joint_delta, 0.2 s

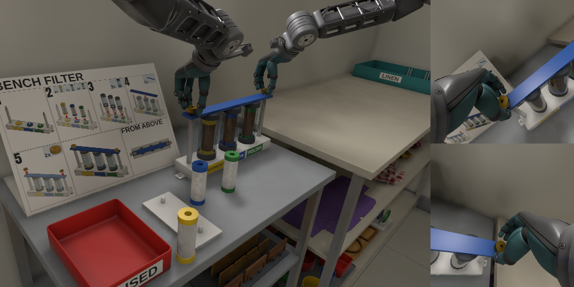R joints -26 39 -40 116 -30 -63 86, 264 -216 202, 1 0 -100, 94 -35 1, 38, tips 15 20 124, 24 73 125, 6 73 126, -10 40 66. L joints -1 39 -70 112 -26 -63 78, 260 93 200, 0 1 -100, -99 13 0, 39, tips 15 -20 124, 24 -73 126, 6 -74 126, -10 -40 66. Torso joints 713. Base. Camera -325 630 487, 61 -66 -44, -70 -71 9

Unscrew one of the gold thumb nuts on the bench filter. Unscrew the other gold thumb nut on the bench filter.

R494346549462440326621499t500500500i500500500m500500500r500500500 L616585414506629701296499t500499500i500500500m500500500r500500500 B500500500
